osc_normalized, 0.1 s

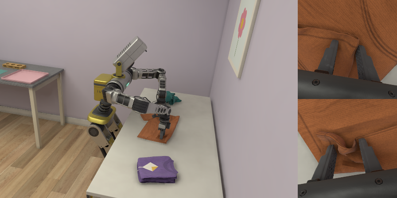R 425 -162 798, 0 0 -100, 16 99 0, 39. L 368 101 797, 0 -1 -100, -46 89 -1, 31. Base. Camera 514 -1608 1735, -13 90 -41, 98 18 8

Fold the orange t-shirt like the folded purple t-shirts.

[0.000, 0.000, 0.000, 0.000, 0.000, 0.000, 0.48, 0.000, 0.000, 0.000, 0.005, 0.004, 0.000, 0.62, 0.000, 0.000, 0.000]
